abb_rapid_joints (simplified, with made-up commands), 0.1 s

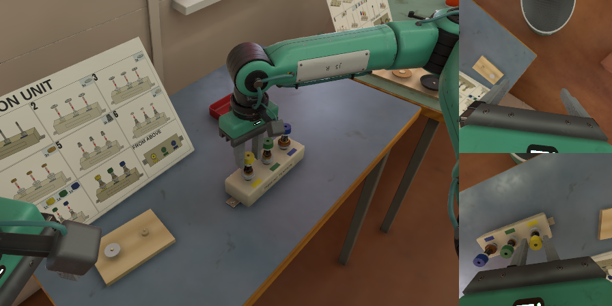R joints -2 95 3 117 -85 88 -114, 435 -498 105, 1 1 -100, 63 78 1, 33. L joints 115 12 -88 86 -66 98 -104, 537 -40 306, 0 0 -100, 0 100 0, 110. Torso joints 574. Base. Camera 326 34 636, 20 -70 -69, -97 -24 -3
T_ROB_R: MoveAbsJ [-1.8,94.9,3.3,116.9,-84.9,88.3,-113.9], v10, fine, tool0;
T_ROB_R: g_MoveTo 32.9;
T_ROB_L: MoveAbsJ [115.3,11.8,-88.2,85.6,-65.7,98.4,-103.9], v10, fine, tool0;
T_ROB_L: g_MoveTo 110.0;
Set_torso [574.2];
Set_base [0.0,0.0,0.0];

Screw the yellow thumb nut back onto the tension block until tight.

T_ROB_R: MoveAbsJ [-2.6,95.0,4.1,116.9,-85.1,88.3,-140.2], v40, fine, tool0;
Set_base [-0.1,0.1,0.0];
